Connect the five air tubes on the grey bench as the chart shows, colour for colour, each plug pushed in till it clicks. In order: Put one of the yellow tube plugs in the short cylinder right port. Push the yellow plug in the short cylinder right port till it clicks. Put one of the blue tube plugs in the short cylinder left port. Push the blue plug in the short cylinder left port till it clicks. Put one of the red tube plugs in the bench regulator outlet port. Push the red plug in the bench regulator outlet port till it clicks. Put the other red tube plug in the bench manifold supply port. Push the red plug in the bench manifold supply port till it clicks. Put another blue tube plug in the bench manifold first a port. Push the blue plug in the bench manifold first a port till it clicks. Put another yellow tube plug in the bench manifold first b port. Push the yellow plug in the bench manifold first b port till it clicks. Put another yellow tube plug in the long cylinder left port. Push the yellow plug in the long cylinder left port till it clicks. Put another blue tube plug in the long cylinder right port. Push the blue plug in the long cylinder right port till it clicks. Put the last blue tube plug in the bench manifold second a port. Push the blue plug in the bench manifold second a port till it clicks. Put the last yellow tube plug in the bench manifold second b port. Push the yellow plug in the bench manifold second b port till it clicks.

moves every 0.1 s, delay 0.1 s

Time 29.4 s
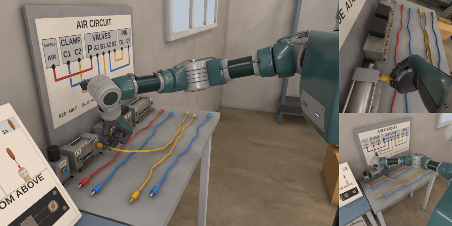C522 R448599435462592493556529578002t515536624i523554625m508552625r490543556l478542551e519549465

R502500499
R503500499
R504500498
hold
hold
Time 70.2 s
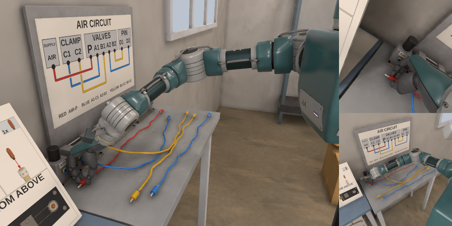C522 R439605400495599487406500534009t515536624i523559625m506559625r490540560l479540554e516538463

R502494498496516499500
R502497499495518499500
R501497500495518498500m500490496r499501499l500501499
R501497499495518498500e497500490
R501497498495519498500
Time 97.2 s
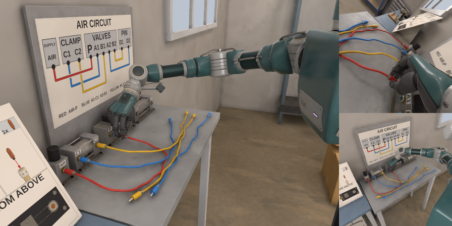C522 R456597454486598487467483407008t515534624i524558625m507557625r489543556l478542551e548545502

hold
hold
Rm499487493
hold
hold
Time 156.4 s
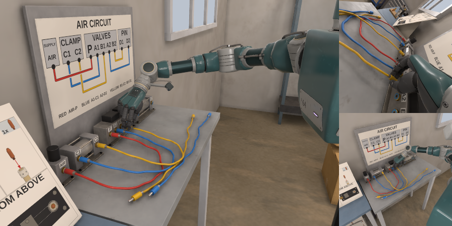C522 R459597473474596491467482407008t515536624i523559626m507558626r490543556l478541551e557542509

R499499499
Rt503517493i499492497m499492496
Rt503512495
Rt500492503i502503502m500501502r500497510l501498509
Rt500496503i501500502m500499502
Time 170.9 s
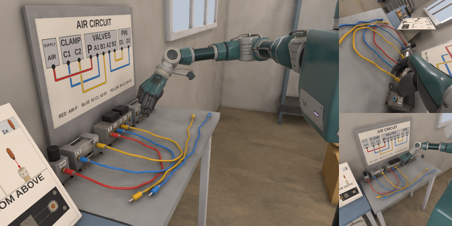C522 R477586480467594502464490407022t515529624i524565626m506566625r490541566l478540559e580532518

R521498516497519497500
R520498516497518497500
R520498516498518497500
R519498515498518497500
R519499515498518497500
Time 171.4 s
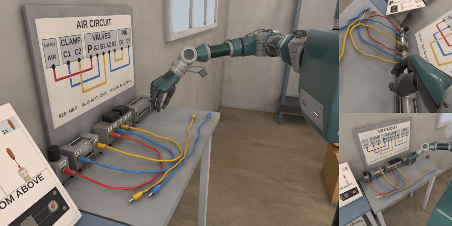C522 R488585490475597508434489425022t515529624i524565626m506566625r490540566l479539560e595528520

R519500515497519497500
R519501515497519497500
R519502515498518496500
R519503516498518496500
R519504516498519497500
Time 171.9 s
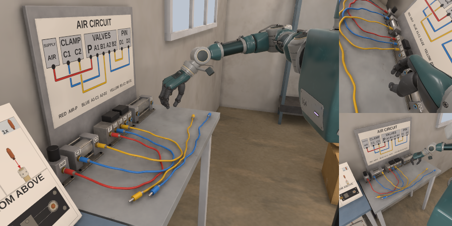C522 R499586499484598509413491452022t515529624i524565626m506566625r490540566l479539560e607523519

R520505516498519497500e519496497
R521505517498518497500
R521505518498518497500
R522507519497519497500
R523507519497519497500
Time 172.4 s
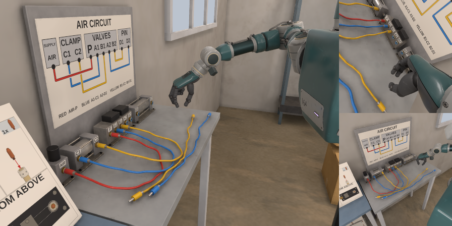C522 R509589509494599509401495485022t515529624i524565626m506566625r490540566l479539560e616520517

R523508519498517497500
R523510519499515497500
R519511516499511498500
R514510511499506499500
R508506505
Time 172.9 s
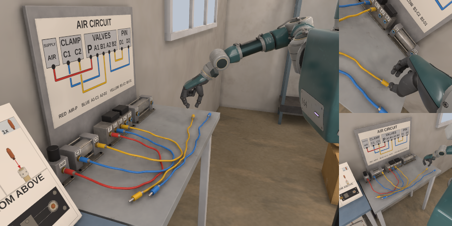C522 R521594520501600505401500514022t515529624i524565626m506566625r490540566l479539560e624517515

hold
hold
hold
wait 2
R499499499
hold
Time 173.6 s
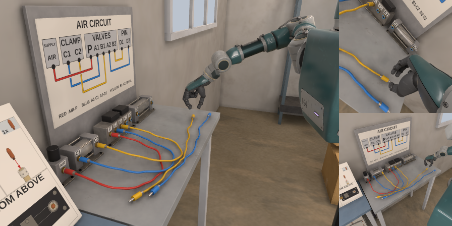C522 R523596522501600504401500516022t515529624i524565626m506566625r490540566l479539560e624516514

hold
R500500498
hold
R500500498
R499505496
R498510493500501500500
R498514493
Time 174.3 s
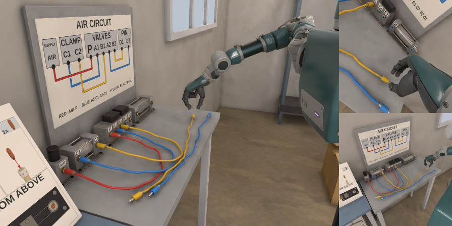C522 R522597521501600504401500516022t515529624i524565626m506566625r490540566l479539560e623516515

R499516495
R500515498
R501513499
R500510499
R500508498
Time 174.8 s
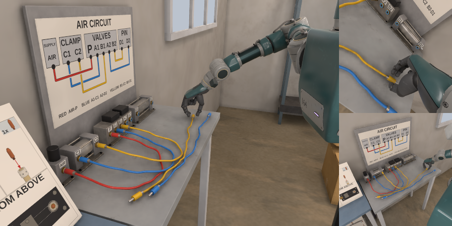C522 R522604519501600504401501517022t515529624i524565626m506566625r490540566l479539560e620518516

R500505498
R501504499
R502504499
hold
hold
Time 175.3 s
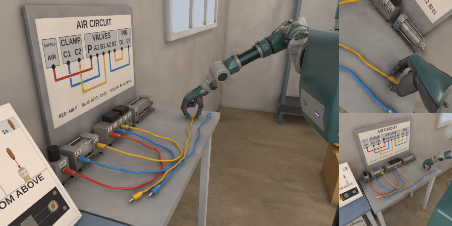C522 R521606519500600504401500517022t515529624i523564625m506566625r490540566l479539560e619518516

R502502499i501502500
R502501499t500502500i500498500m500497500
Rt500504500i500495500m500495500
R501501498501500499500i500495500m500495500
Rt500504500i500494500m500495500
Rt500503500i500495500m500495500
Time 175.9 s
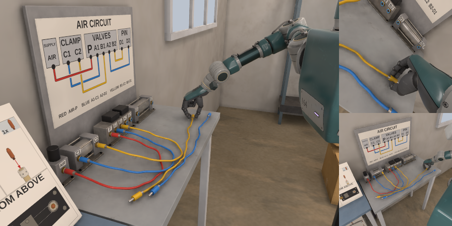C522 R521606519501600504401500517014t515532624i524561625m506561625r490540566l479539560e619518516

Rt500504500i500495500m500495500
Rt500501500i500498500m500499500
Rt501510497i499495498m500496497r500500499l500500499
Rt502519493i498491496m499492495r500500497l500500497
Rt503524490i497488495m499489494l501500497
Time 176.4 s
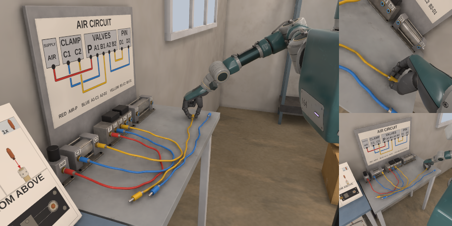C522 R521606519501600504401500517010t515533624i524558626m506558625r490540566l479539559e619518516

Rr500500497
Ri498488495m500488495r500500497l501501497
R501500499
R501493499r500500497l500500498
R498485498500499500500r500501497l500500498
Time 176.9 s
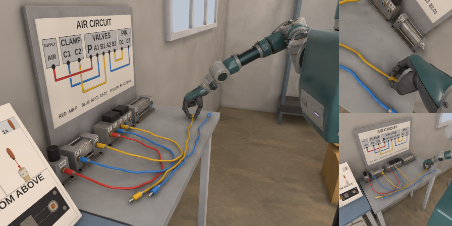C522 R521606519501600504401501517008t515535624i524558625m507558625r490540561l479540555e619518516

R489481497499493501500
R481481496499486502500
R477486496499482502500r500501498l500501498
R476492496499481502500
R477495496499481503500
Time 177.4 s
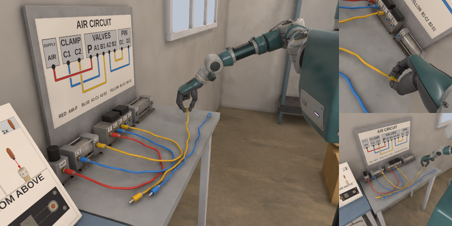C522 R513598518498600503400498496008t515535624i524558625m507558625r490541558l478540552e617519517

R479496495499481503500r500501499l500501499
R481496494499480503500
R481496494499480503500
R482497493499481503500
R482497492499481503500
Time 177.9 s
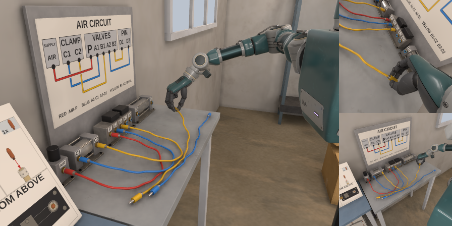C522 R501596516492600500408493462008t515535624i524558625m507558625r490542556l478541551e606524519

R483497491499481503500
R483498491499481503500
R484498490499481503500
R484498489499481502500
R483499488499481502500
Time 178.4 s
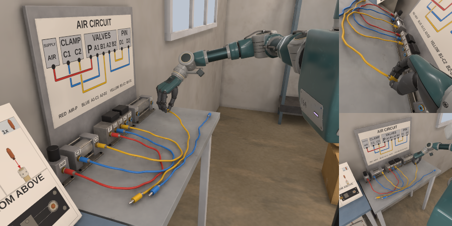C522 R492595512488599495427488432008t515535624i524558625m507558625r490542556l478541551e593529520

R482500487499481503500e467508496
R481499487499482503500
R480499488500482502500
R478501489500482502500
R477502491499484502500
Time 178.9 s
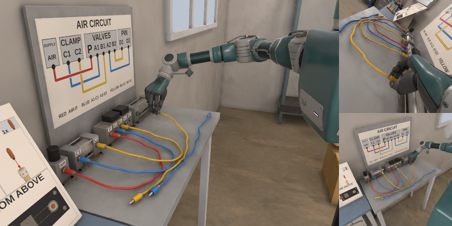C522 R481595505487599489455484412008t515535624i524558625m507558625r490542556l478541551e576534517

R481503495499491501500
R487503499
R494502501
hold
R501499499501500500500
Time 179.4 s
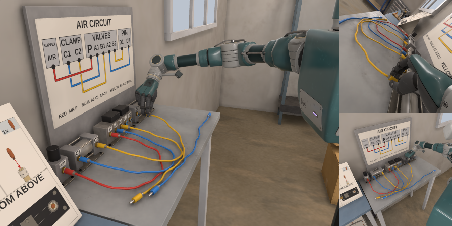C522 R473597504487598486466483408008t515535624i524558625m507558625r490542556l478541551e562538512

hold
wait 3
R502499499
R503499499
hold
hold
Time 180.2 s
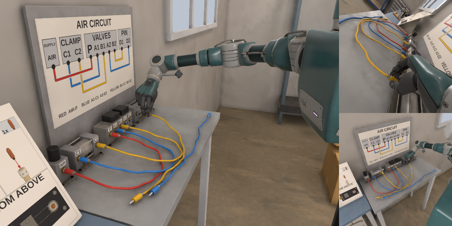C522 R473597504487598487466483407008t515535624i524558625m507558625r490542556l478541551e562538512

hold
R496501499
R491502499
R492501498
R496499499
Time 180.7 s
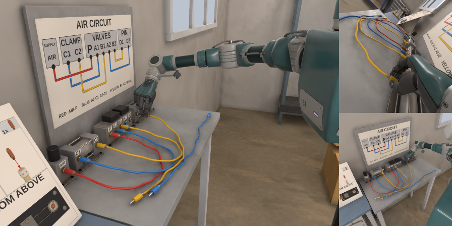C522 R471598504487598487466483407008t515535624i524558625m507558625r490542556l478541551e560538511

hold
R500499499
R499499499
R498499499
R499499500
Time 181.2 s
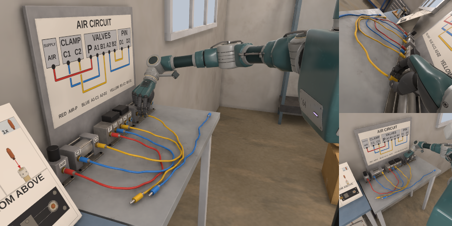C522 R469598504487598487466483407008t515535624i524558625m507558625r490542556l478541551e558539510

R500499500
hold
Rt502522492i498489496m498488494r499501499
hold
hold
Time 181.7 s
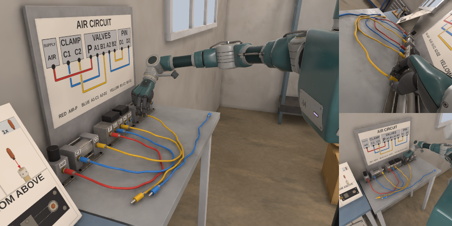C522 R469598505487598487466483407008t515535624i524558625m506558625r490543556l478542551e557539509

R499499500
R498498501
R497498501
Rt501517494i498491497m500491496
R498499501500500501500t500506498i499497499m500497498
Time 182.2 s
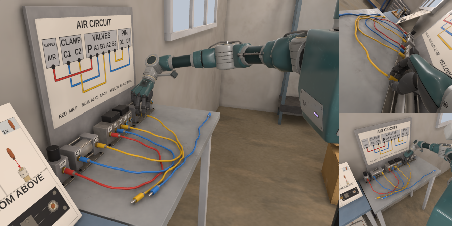C522 R468598505487598487466483407008t516535624i525558625m505558625r489543556l478542551e555539508

Rt499499500i500501500m500501500
Rt499498500m500501500
Rt499498500i500501500m500501500
Rt500498500i500502500m500502500
Rt500496500i500505500m500505500r500499501l500499501
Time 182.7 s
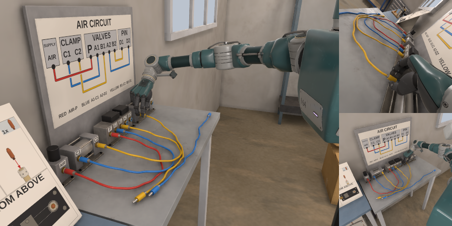C522 R467598505486598487466483407013t516532624i525561626m505560626r489543556l478542551e554539508

Ri499504499r500499502
Rr500498506l500499504
Ri499501500m501501500r500499504
R502499498l501499506
R506499496502497503500r501498503
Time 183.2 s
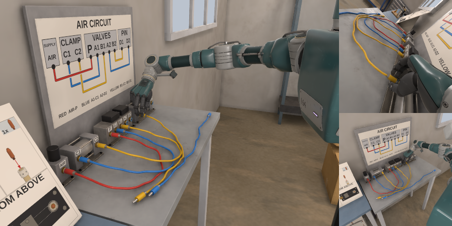C522 R467598505486598487466483407021t516529624i524565625m506565626r490541561l478540554e554539508

R510500494504494506500r501498504l501499504
R512501495505493508500
R511501495505493509500r500500502e517497508
R509502495505492509500e513496506
R508502495506491509500r500501501
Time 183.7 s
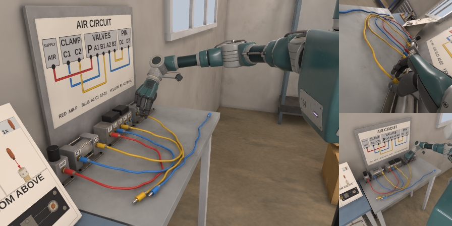C522 R471598504475597492479487403021t516529624i524565625m506565626r491539565l479539559e562538512

R507504496506491509500
R507503497506492509500
R505502497503495506500
R503500498501498502500
hold
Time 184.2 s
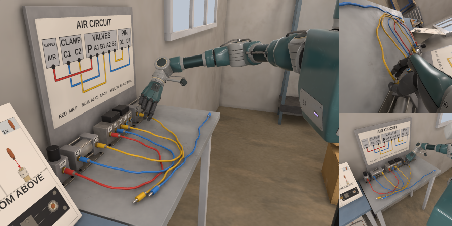C522 R474600503463593496493493401021t516529624i524565625m506565626r491540566l479539559e569537515

hold
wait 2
R502499500
R503499500t499502501i500497500m500496500
Rt499504501i500495500m500494500
Rt500505500i500494500m500494500
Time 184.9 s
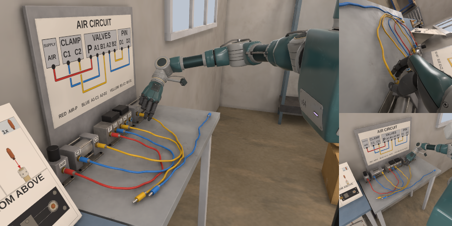C522 R474600503463593496493493400021t515529624i524564626m506564626r491540566l479539559e569537515

Rt500506500i500494500m500494500
Rt500506500i500494500m500494500
Rt500505500i500493500m500494500
Rt500506499i500493499m500494499
Rt500501499i499492499m500499499
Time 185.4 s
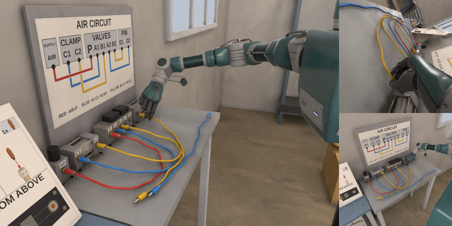C522 R474600503463593496493493400005t515535625i524556627m506555627r491540566l479539559e569537515

Ri499491498
Rt500504499i499493498m500497499
Rt501512497i498494498m500494498
Rt501518494i497493496m499492496r499500497l500500498
Rt502521493i496491496m499491495l501500497
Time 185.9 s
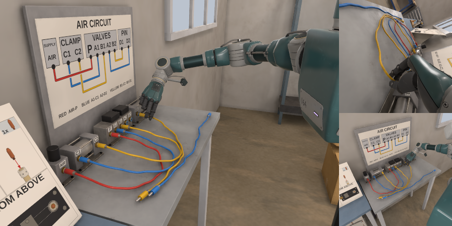C522 R474600503463593496493493400004t515534625i525553626m507553626r491540566l479539559e569537515

Ri497490496r500500497
Rt502520493m499490495r500500497l501501497
hold
R500498499t502521493r500500497l500500498
R498496499t502521492i497490496m499489495r500501497l500500498
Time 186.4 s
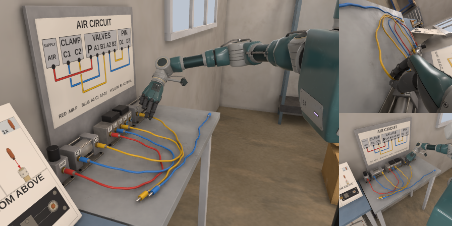C522 R474600503463593496493493400002t515536625i524552626m507554626r490540561l479540555e569537515

R496494500t502522491i497489495l500500498
R494495501t502524490i497488495m499487494r500501498l500501498
R492496501t502525490i496488495m498487493r500501498
R491498502i496488495l500501499
R492498502r499501499l500501499
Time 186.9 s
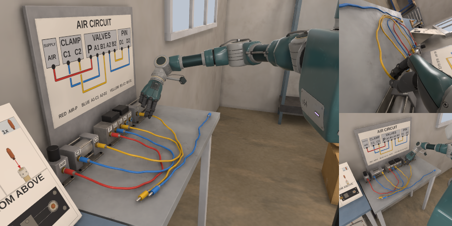C522 R473599503464593496493493400002t516537625i525552626m508554626r490541557l478540552e567537514

R493498502r499501499
R494498501r500502499l500501499
Rt501524490
hold
hold
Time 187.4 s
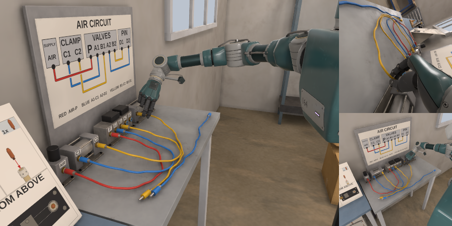C522 R472599504464593496493493400001t517538625i524552626m506555626r490543556l478542551e565538513

R499498499
R502499498
R504499497
R505499497
hold
hold
